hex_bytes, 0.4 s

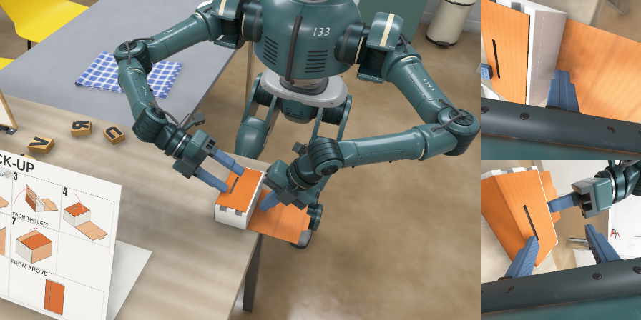R 3 656 593, 84 46 -30, 44 -89 -14, 68. L 87 735 583, -50 86 7, 82 50 -28, 0. Base. Camera 1562, 3 71 70, 100 -4 0

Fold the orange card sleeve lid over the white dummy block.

8007F77EB8008008005F981082C777800800800FFF800800800
